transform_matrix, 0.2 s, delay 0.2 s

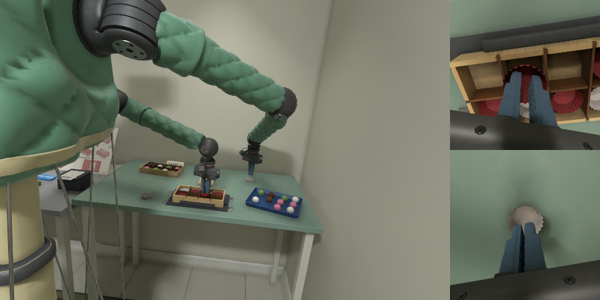R 876 -521 56, 0 0 -100, 50 86 0, 3. L 518 -342 63, 0 0 -100, 25 97 0, 11. Base. Camera -492 -586 541, 95 16 -26, 19 -98 9
right matrix: -0.865 0.502 0.001 0.876 0.502 0.865 0.000 -0.521 0.000 0.000 -1.000 0.056; gripper: 0.003
left matrix: -0.968 0.253 -0.002 0.518 0.253 0.968 -0.003 -0.342 0.001 -0.003 -1.000 0.063; gripper: 0.011
base: 0.000 0.000 0.000

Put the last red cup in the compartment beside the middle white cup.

right matrix: -0.865 0.502 0.000 0.878 0.502 0.865 0.000 -0.522 0.000 0.000 -1.000 0.019; gripper: 0.006
left matrix: -0.968 0.253 0.005 0.519 0.253 0.968 0.001 -0.342 -0.005 0.002 -1.000 0.031; gripper: 0.013
